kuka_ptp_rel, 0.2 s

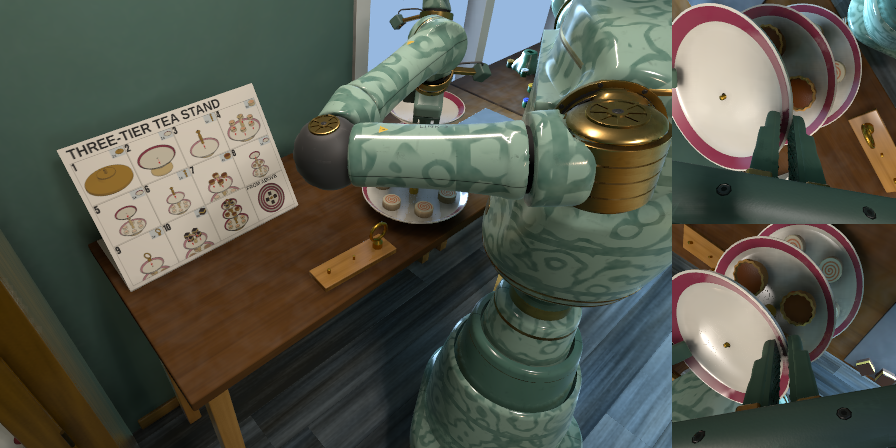R joints 101 77 -96 132 134 -85 68, 328 -232 268, -7 42 -90, 13 -89 -43, 9. L joints 87 12 -82 124 101 -93 -31, 302 -83 269, 7 -42 -91, -15 89 -42, 9. Torso joints 375. Base. Camera 181 754 752, 26 -70 -67, -94 -34 0

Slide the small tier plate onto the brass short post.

R: GRIP(0.0)
L: GRIP(0.0)
